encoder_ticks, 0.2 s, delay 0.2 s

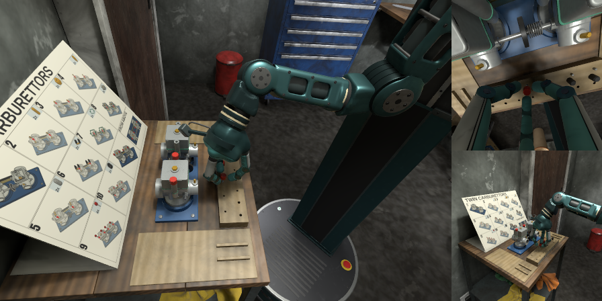R joints 43 2 96 30 -72 129, 379 -207 55, 0 0 -100, -100 -9 0, 23, tips 0 -20 153, 17 10 152, -17 10 152. Torso joints 836. Base. Camera 657 40 520, -52 -46 -72, -72 69 8
2536,2074,3145,2390,1230,3519,23,0,-20,153,17,10,152,-17,10,152,836,0,0,2048

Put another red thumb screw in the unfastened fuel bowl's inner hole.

2536,2073,3146,2390,1230,3520,9,0,-12,153,11,7,152,-10,5,153,836,0,0,2048
